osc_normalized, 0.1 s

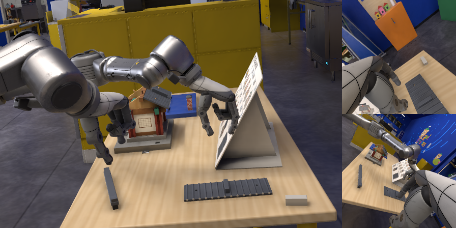R 588 -357 238, 12 25 -96, 40 87 28, 28, tips 14 20 134, 16 82 135, 7 47 81, -11 44 71. L 826 -49 146, 0 0 -100, -100 7 0, 21, tips 14 -24 134, 16 -77 135, 7 -47 80, -11 -43 71. Base. Camera 701 -1222 536, 0 96 -27, 99 -3 -11

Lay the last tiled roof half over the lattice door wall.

[0.001, 0.002, 0.000, 0.000, 0.000, 0.000, 0.45, 0.000, 0.000, 0.000, 0.000, 0.000, 0.000, 0.000, 0.000, 0.000, 0.000, 0.000, 0.000, 0.001, 0.002, 0.000, 0.000, 0.000, 0.000, 0.59, 0.000, 0.000, 0.000, 0.000, 0.000, 0.000, 0.000, 0.000, 0.000, 0.000, 0.000, 0.000, -0.004, -0.028, 0.000]
